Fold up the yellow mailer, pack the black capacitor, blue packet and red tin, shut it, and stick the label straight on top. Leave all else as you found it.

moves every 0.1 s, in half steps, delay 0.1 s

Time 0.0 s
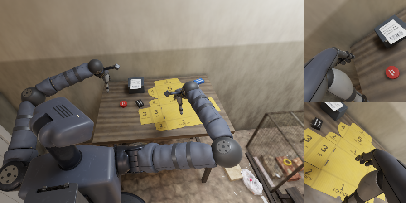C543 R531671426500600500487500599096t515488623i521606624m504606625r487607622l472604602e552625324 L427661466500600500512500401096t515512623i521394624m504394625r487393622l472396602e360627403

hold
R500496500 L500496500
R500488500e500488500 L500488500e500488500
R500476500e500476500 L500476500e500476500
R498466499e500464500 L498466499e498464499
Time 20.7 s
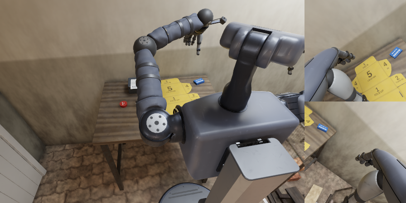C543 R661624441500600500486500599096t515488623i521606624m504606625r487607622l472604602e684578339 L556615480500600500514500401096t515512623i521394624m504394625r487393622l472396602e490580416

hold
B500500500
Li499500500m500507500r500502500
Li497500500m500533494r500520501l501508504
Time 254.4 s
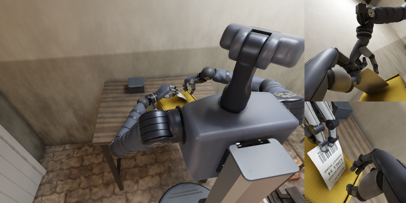C543 R554684469499600502445498583030t515525624i523569626m506569625r490540566l478539560e644644422 L531679459578550538456587476000t515458623i523448625m505447625r490457556l478458551e454677365

L485526494
L485526494
L487528495
L491528496
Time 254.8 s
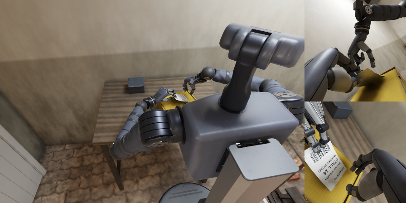C543 R554684469499600502445498583030t515525624i523569626m506569625r490540566l478539560e644644422 L528685458578550538456587476000t515458623i523448625m505447625r490457556l478458551e455678362

L493524497
L495518496
Lt502488496
hold
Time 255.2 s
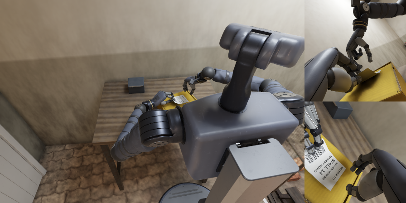C543 R554684469499600501445498583030t515525624i523569626m506569625r490540566l478539560e644644422 L526690457578550538456587476000t515458623i523448625m505447625r490457556l478458551e456680361

hold
R478510491
R456522481
R451532477
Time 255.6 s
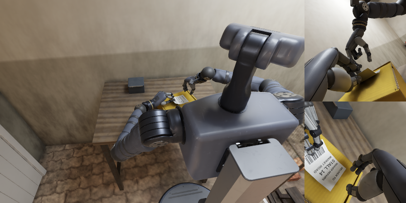C543 R551686468499600501445498583030t515525624i523569626m506569625r490540566l478539560e641646423 L527690457578550538456586476000t514458624i523448625m505447624r490457556l478458551e456679361

R460536481
R477536488
R489530495500498500500
R496526498
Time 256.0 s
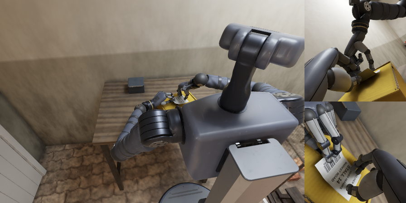C543 R544693465499600501445498583030t515525624i523569626m506569625r490540566l478539560e636651423 L526690457578550538456587476000t515458624i523448625m505447624r490457556l478458551e456679361

R497526497
R498528495
Ri501503501
Ri501504501
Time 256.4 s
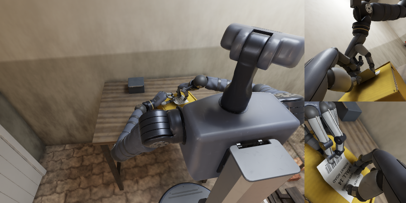C543 R543694465498600503445496583029t514524624i523567625m506569625r490540566l478539560e636651422 L527690456578550538456586477000t514459624i523449625m505447624r490457556l478458551e456679361

Ri502504501
Ri502505501 Lt501490496i498506497m500505497
Lt500497499i499502499m500502499
Rt501501501i502506502 Lt500501500i500499500m500499500
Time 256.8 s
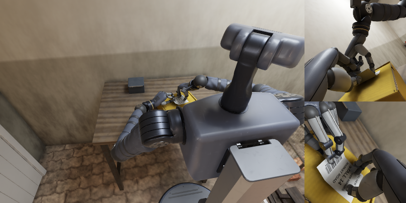C543 R543694465498600503445496583029t515524624i523567625m506569625r490540566l478539560e636651422 L527690456578550538456586477000t514459624i523449625m505447624r490457556l478458551e456680361

Lt500502500i501498500m500498500
Ri502506502 Lt500503500i501496500m500496500
Ri502506501 Lt501503499i500495500m500495500
Lt501506500i500492501m500494501r500502503l500502504
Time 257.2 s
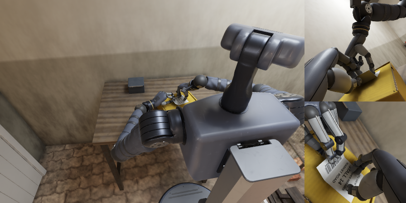C543 R543694465498600503444497583029t514525625i524569625m506569625r490540566l478539560e636651423 L527690456578550538456586477004t513464624i524446625m505444624r490457556l478458551e456680361

Lt502505500i500493501m501495501r500503504l500501503
Lt502505500r500502507l501502506
Rt503499500i500504501 Ll501500503
Ri500503501 L497500503t502501500m500499500r500501503l500500503
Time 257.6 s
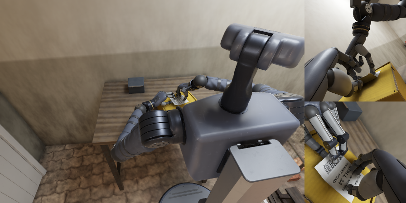C543 R543694465498600502444497583030t514525625i525571625m506569625r490540566l478539560e636651423 L527690456578550538456587477017t514471624i523438626m506439625r490460562l478460556e456679361

L493496501t503499500r500500502l500500502
Rt504499500i500503501 L487490499r500500502
L482484497t502497499
Ri499502501 L476482494t502495499r500500502l501500501
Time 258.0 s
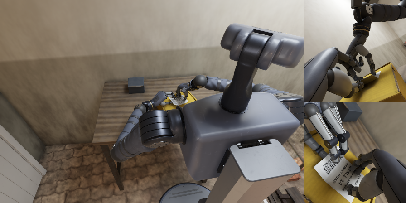C543 R543694465497600502444496583030t515524624i525570625m506569625r490540566l478539560e635651423 L526689456578550538456587477021t515474625i523438626m506438625r490460565l478460558e454679360

Rt503500501 L475480492t502493499r500500501
L474476494t501494499i500505500m500504500l500501501
Rt498500501i498501501m500501501 L476472494498500506500t500494499m500505500
Ri498500501 L484470497495500511500i500506500m500505500
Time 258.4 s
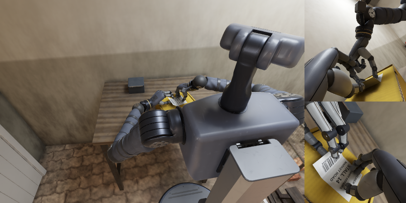C543 R542694464497600502444496582030t521526624i525572626m506569625r490540566l478539560e635652423 L523686455578550538456586476023t515478626i524440626m506440626r490460566l479461559e451677359

Rt494497500i498499500 L505482509491498522500i500506500m500505500
Rt494497500 L535508519485498531500i500506500m500505500
Rt494497500i499498499m500501500 L553518529484498532500i500505500m500505500l501500500
Rt494497500 L553518529487498531500t500496499i500502499m500501499e487458562
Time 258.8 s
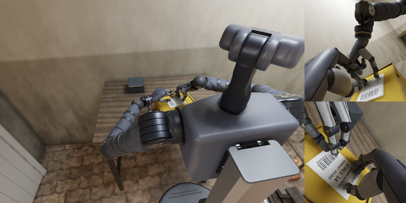C543 R541694464497600503444496583030t518525624i523572626m506569625r490540566l478539560e635652423 L526685456568565534442576470009t515470625i524447626m506446626r490460566l478461559e444668367

Rt494497500i500497499 L532512518491498520500t501489498i499505498m500503498r500500498l501499499
Ri500497500 Lt500494500i500501499m500502500r500499500l500499500
Rt496499500i500499500 Lt500496501r500500501
Rt499504500i500497500m500498500r500500499l501500499 L500500504t500497501i501496501r500500501l500500501
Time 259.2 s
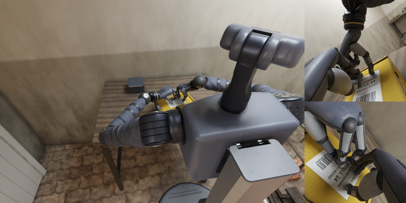C543 R542694464497600502444497583031t516524624i523571625m506569625r490540566l478539560e635652423 L531687459559574531434567466000t515464624i523453624m506449625r490460565l479460559e443665372

Rt500509498i500495499m500496499r500500497l501500497 L502504505t500494500
Rt500512498i499494499m500495499 L508516508500502500500
Rt500510498r500500497l501500497 L511530509500504500500t501493498i500499500m500502499r500500498l500500499
Rt500503500m500499500r500500497l501500498 L512536512t501495498r500500497l500500498
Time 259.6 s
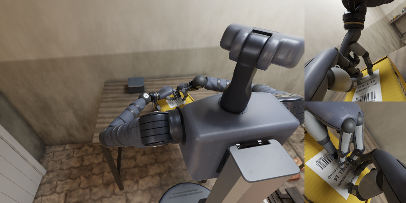C543 R542694465497600503444496583023t516531623i524571625m506566624r490540564l479539557e635652422 L531688459559574531434567466000t515462625i523452625m506450625r490460566l479461560e444666372

Rt500497501i499496500m500501500l500500498 L511532509500502500500l500500498
Rt499490502i500499501m500505501r500500502l500500502 L499522502500502500500t501495498l500500498
Rt499488502r500499503l500499503 L484514496t501493498i500501500m500502499r500499498
Rt499487502 L484512497t502488496i499504498m499506497r500499498l501499498
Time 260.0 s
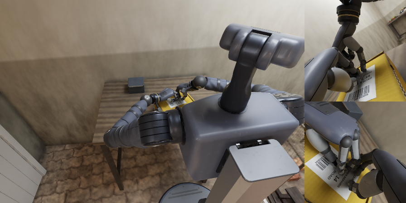C543 R542694465497600503444495583022t516532623i524570625m506567625r490540563l479539556e635652422 L533693460560574530434567468000t515458624i523451625m506450625r490460563l478460557e448669372

Rt499488502r500500502l500500502 Lt502485494i498507497m499508496r500500497l501499498
Rt499489501 Lt501487494i498508496r500500497l501499498
Rt499489501i499497500 Lt500493497i499505498m500505498l500500498
R501502503500500500500r500501501 L500502504t499502500i500501499m500501499r500499497l500500498
